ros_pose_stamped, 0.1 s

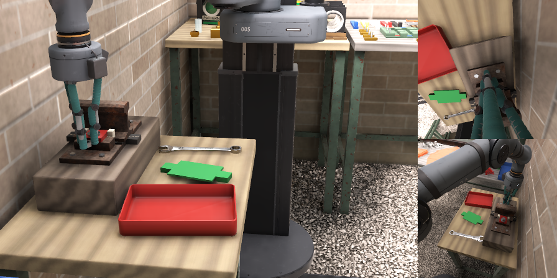R 642 -318 127, -1 0 -100, 51 -86 -1, 18. Base. Camera 1583 81 521, -92 -14 -37, -14 99 -1
pose: {position: {x: 0.6420, y: -0.3182, z: 0.1274}, orientation: {x: -0.965, y: -0.263, z: 0.006, w: 0.004}}
gripper: {position: 0.0181}
base: {forward: 0.0000, left: 0.0000, turn_left: 0.000}

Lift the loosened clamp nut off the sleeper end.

pose: {position: {x: 0.6432, y: -0.3189, z: 0.1134}, orientation: {x: -0.966, y: -0.259, z: 0.006, w: 0.000}}
gripper: {position: 0.0122}
